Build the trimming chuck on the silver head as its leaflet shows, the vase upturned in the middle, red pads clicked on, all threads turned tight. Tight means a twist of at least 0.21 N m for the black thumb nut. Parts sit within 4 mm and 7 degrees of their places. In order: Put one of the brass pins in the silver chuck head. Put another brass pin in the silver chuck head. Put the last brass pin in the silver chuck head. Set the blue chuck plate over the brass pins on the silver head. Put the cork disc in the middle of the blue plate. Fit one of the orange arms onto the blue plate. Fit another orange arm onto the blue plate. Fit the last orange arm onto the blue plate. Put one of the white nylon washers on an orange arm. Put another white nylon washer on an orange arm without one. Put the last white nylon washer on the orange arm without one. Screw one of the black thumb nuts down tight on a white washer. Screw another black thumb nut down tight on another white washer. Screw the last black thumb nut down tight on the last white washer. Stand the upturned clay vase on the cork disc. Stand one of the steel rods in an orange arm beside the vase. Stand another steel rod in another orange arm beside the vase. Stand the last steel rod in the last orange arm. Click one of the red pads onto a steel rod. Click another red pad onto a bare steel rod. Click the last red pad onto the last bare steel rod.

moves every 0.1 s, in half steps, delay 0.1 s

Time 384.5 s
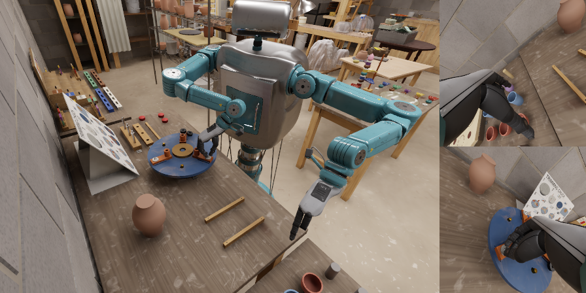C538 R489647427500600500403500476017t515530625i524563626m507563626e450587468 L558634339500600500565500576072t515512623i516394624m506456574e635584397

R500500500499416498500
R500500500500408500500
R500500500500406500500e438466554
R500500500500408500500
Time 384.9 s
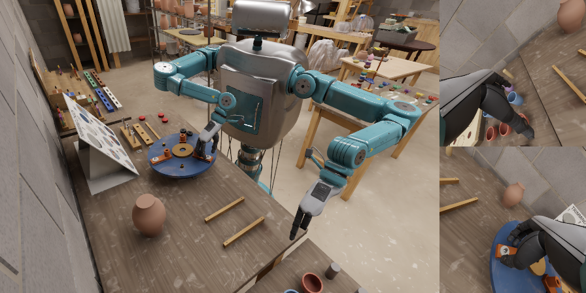C538 R489647427500600500435500424034t515522624i524571626m506571625e439582477 L558634339500600500565500576072t515512623i516394624m506456574e635584397

R500498500500422500500
R500500500500440497500
R497508500500452497500e474492535
R494514499499462498500e481494528
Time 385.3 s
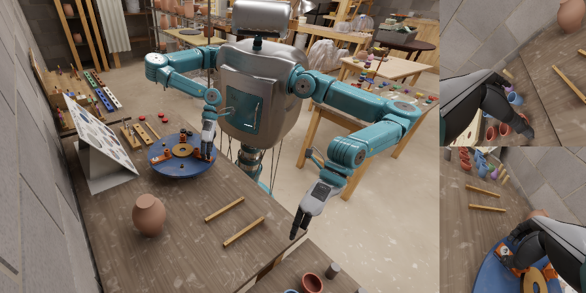C538 R489647428500600500482500402034t515522624i524571626m506571625e430579487 L558634339500600500565500576072t515512623i516394624m506456574e635584397

R497510500500478500500
R500506500
hold
hold
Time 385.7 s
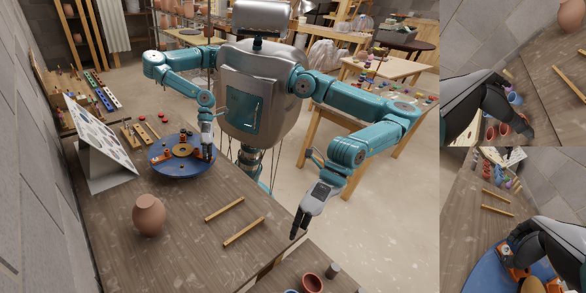C538 R489649427500600500496500400034t515522624i524571626m506571625e429579488 L558634339500600500565500576072t515512623i516394624m506456574e635584397

hold
R500498500t500506500i500494500m500495500
hold
Ri500494500m500495500
Rt500505500i500494500m500495500
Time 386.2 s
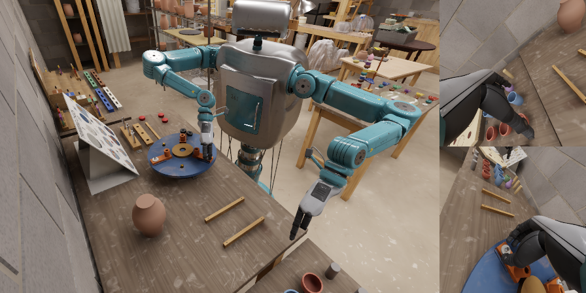C538 R489649427500600500496500400023t515527624i524565626m506566625e429579488 L558634339500600500565500576072t515512623i516394624m506456574e635584397

Rt500504500i500494500m500495500
Rt500504500i500494500m500495500
Rt500504500i499494500m500495500
Rt500505500i499494500m500495500
